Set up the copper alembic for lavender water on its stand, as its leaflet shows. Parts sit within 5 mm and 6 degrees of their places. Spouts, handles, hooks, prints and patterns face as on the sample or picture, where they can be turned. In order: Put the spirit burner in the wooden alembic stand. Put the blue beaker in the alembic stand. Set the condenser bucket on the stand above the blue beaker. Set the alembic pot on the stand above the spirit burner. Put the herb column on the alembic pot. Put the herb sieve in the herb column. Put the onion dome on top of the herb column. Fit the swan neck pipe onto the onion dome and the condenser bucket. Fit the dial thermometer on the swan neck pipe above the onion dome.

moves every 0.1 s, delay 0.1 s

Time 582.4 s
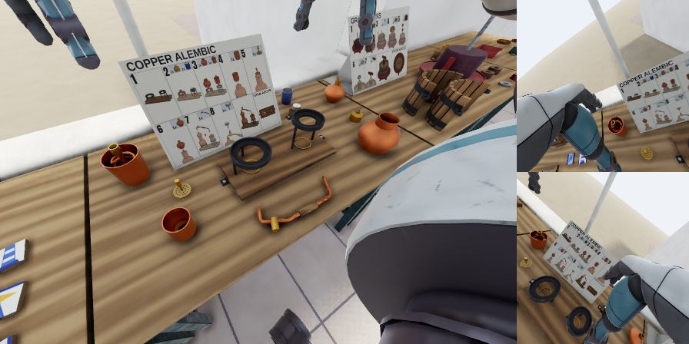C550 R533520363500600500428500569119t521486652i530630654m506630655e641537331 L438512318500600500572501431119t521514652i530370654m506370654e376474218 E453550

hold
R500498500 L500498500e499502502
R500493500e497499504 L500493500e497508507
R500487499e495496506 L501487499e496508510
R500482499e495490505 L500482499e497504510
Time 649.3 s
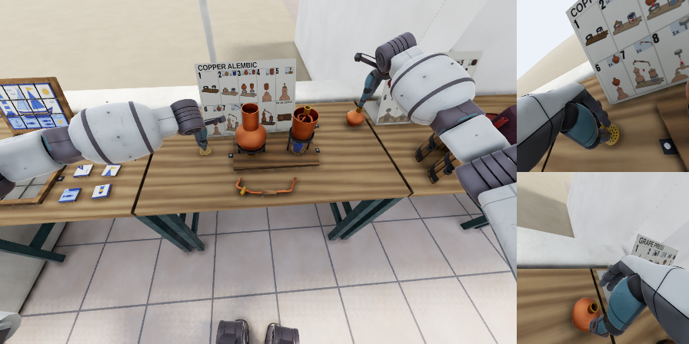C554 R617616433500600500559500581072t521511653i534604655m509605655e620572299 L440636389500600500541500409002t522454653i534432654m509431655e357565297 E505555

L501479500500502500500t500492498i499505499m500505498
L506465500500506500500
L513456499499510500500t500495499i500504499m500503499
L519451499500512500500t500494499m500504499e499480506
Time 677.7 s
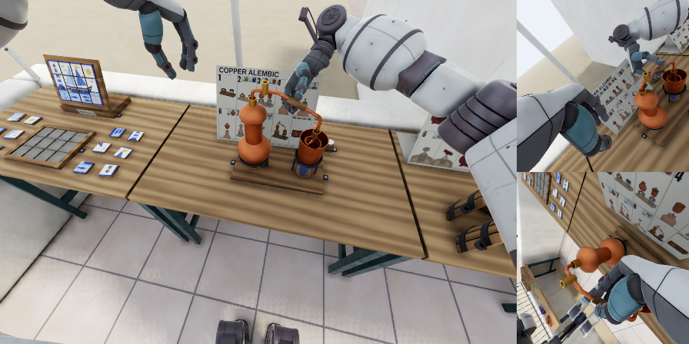C554 R524573365475503403460591513012t522540653i533572655m510573655e605550316 L451548367500600500448500415029t521467653i534417655m509417655e344532289 E505555

hold
hold
hold
R500500500
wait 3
Rt502516495i499492497
Rt501508498i500496499m499496498
Rt500499500i499500500m500500501
Ri500501500m500501500
hold
Rt500500499i500501500m500501499
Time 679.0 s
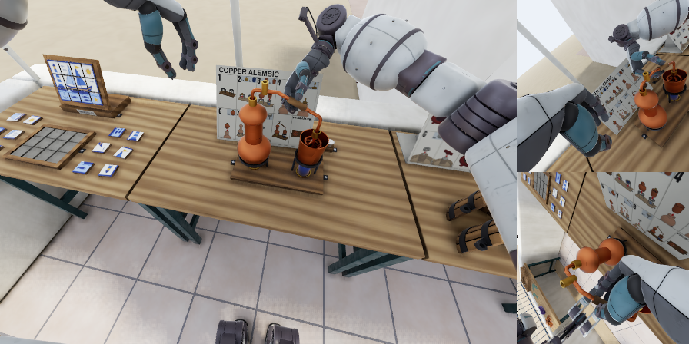C554 R524572365475503403460591513016t521538653i534574655m509574655e605550316 L451548367500600500448500415029t521467653i534417655m509417655e344532289 E505555

Rt500499500i500502500m500502500
Rt500495500i499506500m500506500
Rt500491500i500509500m500509500
Rt500490500i500511500m500510500
Rt500491500i500511500m500510500
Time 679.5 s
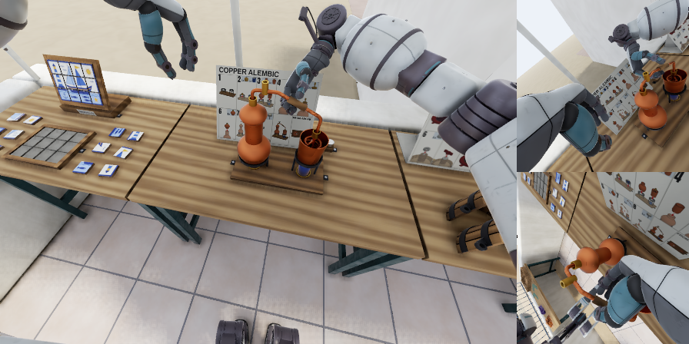C554 R524572365475503403460591513033t521530653i533583655m509583655e605550316 L451548367500600500448500415029t521467653i534417655m509417655e344532289 E505555

Rt500495500
Rt500498500
hold
hold
R501500505
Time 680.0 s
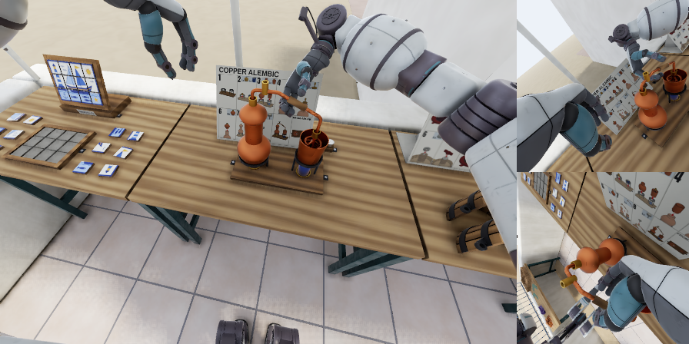C554 R524572365475503403460591513044t521525653i533590655m510590655e605550316 L451548367500600500448500415029t521467653i534417655m509417655e344532289 E505555

R503501513e490493506
R507502520504500499500e490483508
R511504523511499498500e495478506
R515508521516499497500e503482501
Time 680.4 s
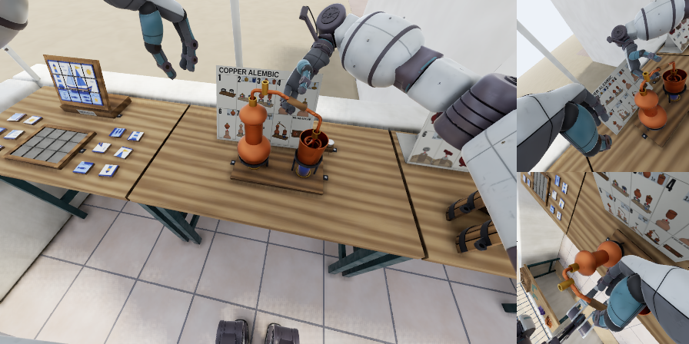C554 R526573371475507403461591517044t521525653i533590655m510590655e601545318 L451548367500600500448500415029t521467653i534417655m509417655e344532289 E505555

R519513516518500496500
R522517511519500496500
R523519508519499496500
R523520507519499496500
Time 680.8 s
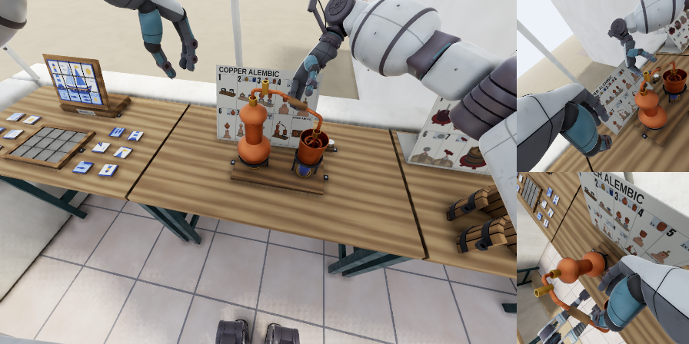C554 R534580377478533408466585539044t521525653i533590655m510590655e608541315 L451547367500600500448500415029t521467653i534417655m509417655e344532289 E505555

R523519507518499497500
R523518506518499497500
R524518506519500496500e528497481
R525518506519500496500e528502479
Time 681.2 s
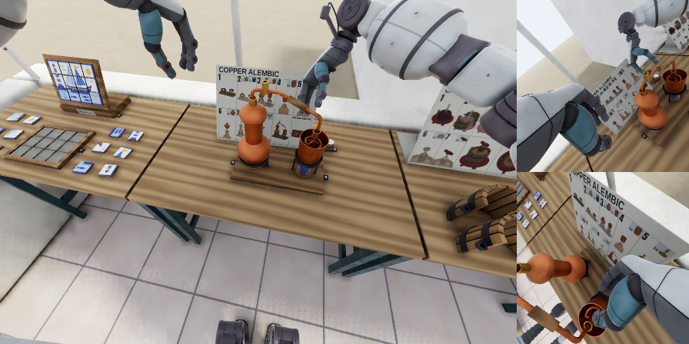C554 R543589380481554418469576557044t521525653i533590655m510590655e616541310 L451547367500600500448500415029t521467653i534417655m509417655e344532289 E505555

R525517506519499497500
R524519506518499497500
R524519506518500497500
R523521505518500496500
